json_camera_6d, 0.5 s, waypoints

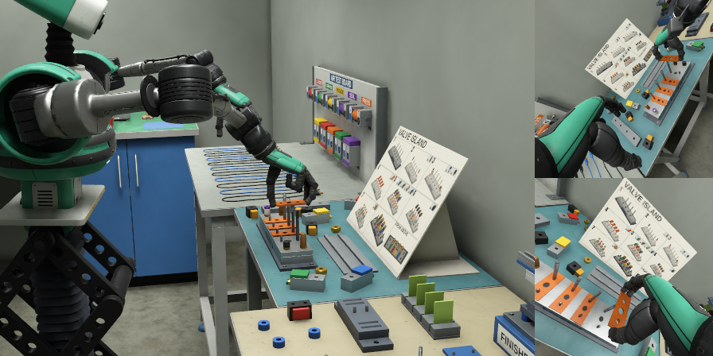R 53 53 1572, 5 97 24, 98 -9 16, 67, tips 15 6 125, 24 88 125, 6 88 125, -10 43 56, -22 42 51. L -84 -124 1817, 3 97 25, -96 -5 28, 83, tips 15 3 124, 24 -95 125, 7 -96 125, -10 -40 66, -21 -39 60. Base. Camera 582, -2 -97 -25
{"right": {"position": [0.053, 0.053, 1.572], "rotation": [-0.180, -0.231, 0.956, 0.982, -0.090, 0.164], "gripper": 0.067, "thumb": [0.015, 0.006, 0.125], "index": [0.024, 0.088, 0.125], "middle": [0.006, 0.088, 0.125], "ring": [-0.010, 0.043, 0.056], "little": [-0.022, 0.042, 0.051]}, "left": {"position": [-0.084, -0.124, 1.817], "rotation": [-0.282, 0.251, -0.926, -0.959, -0.045, 0.280], "gripper": 0.083, "thumb": [0.015, 0.003, 0.124], "index": [0.024, -0.095, 0.125], "middle": [0.007, -0.096, 0.125], "ring": [-0.010, -0.040, 0.066], "little": [-0.021, -0.039, 0.060]}, "base": [0.000, 0.000, 0.000]}

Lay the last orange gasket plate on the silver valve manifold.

{"right": {"position": [0.053, 0.070, 1.576], "rotation": [-0.173, -0.243, 0.955, 0.984, -0.075, 0.159], "gripper": 0.052, "thumb": [0.016, 0.026, 0.123], "index": [0.023, 0.079, 0.125], "middle": [0.006, 0.078, 0.124], "ring": [-0.010, 0.043, 0.056], "little": [-0.022, 0.042, 0.051]}, "left": {"position": [-0.084, -0.124, 1.816], "rotation": [-0.282, 0.251, -0.926, -0.959, -0.045, 0.280], "gripper": 0.083, "thumb": [0.016, 0.003, 0.124], "index": [0.024, -0.095, 0.125], "middle": [0.007, -0.096, 0.125], "ring": [-0.010, -0.040, 0.066], "little": [-0.021, -0.039, 0.060]}, "base": [0.000, 0.000, 0.000]}
